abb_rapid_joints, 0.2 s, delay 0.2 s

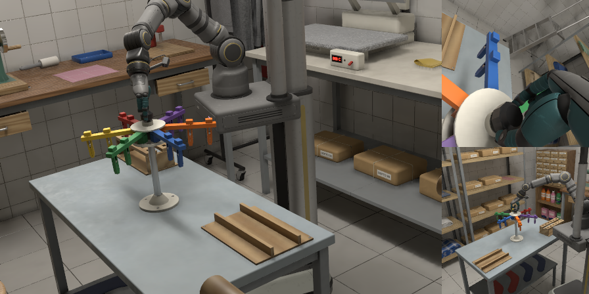R joints -3 38 51 85 -16 38 -23, 435 384 278, 0 -2 -100, 31 95 -2, 17, tips 10 18 104, 13 60 105, 6 36 58. Torso joints 581. Base. Camera 685 2015 775, -25 -90 -35, -95 30 -9
MoveAbsJ [-2.6,38.0,51.4,84.5,-16.4,37.7,-23.3], vmax, fine, tool0;
g_MoveTo 17.4;
Set_thumb [10.3,18.0,104.2];
Set_index [13.4,59.7,105.5];
Set_middle [5.5,36.3,57.9];
Set_torso [580.8];
Set_base [0.0,0.0,0.0];

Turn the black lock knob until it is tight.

MoveAbsJ [-42.2,25.5,11.3,89.1,-39.7,40.6,59.5], vmax, fine, tool0;
g_MoveTo 2.1;
Set_thumb [14.7,35.7,99.6];
Set_index [15.5,40.8,100.4];
Set_middle [5.5,36.3,54.9];
